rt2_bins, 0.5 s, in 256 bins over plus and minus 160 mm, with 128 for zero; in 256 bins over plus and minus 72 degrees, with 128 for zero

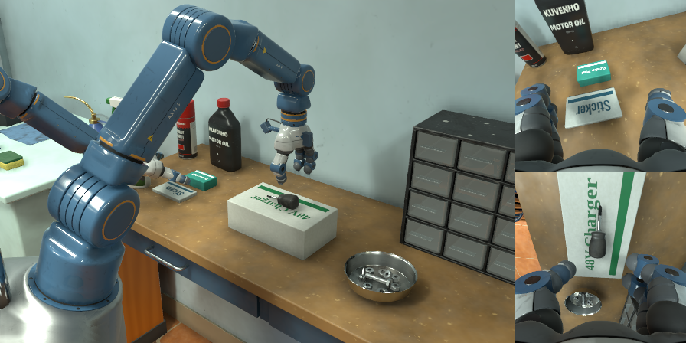R 350 -557 1110, 0 0 -100, 71 -70 0, 60, tips 0 -42 116, 15 41 117, -15 41 117. L 572 -242 1026, 56 -67 -48, -80 -60 -9, 115, tips 0 72 116, 15 -71 117, -15 -71 117. Camera -765 -394 1606, 91 -6 -41, -7 -100 -1

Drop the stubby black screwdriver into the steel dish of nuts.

0 128 128 108 128 128 128 121 128 128 128 128 128 128 128 128 128 128 128 109 128 128 128 0 128 128 128 128 128 128 128 128 128
